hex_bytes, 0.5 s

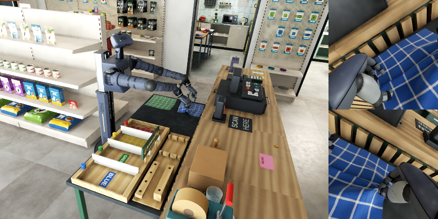R 245 884 1652, 8 98 18, 92 0 -38, 0, tips 14 47 123, 16 60 125, 7 45 62, -10 43 56, -22 42 51. L 310 885 1804, -6 98 -18, -92 1 38, 25, tips 15 -19 124, 15 -74 126, 6 -44 74, -10 -40 66, -21 -39 60. Base. Camera 929, 3 49 87, 100 -5 0

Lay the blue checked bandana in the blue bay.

800800800800800800FF18008008008008008008008008008008008008008008007F97EB89180A7F9802BDF800800800800800800800800800800800800800800800800800800
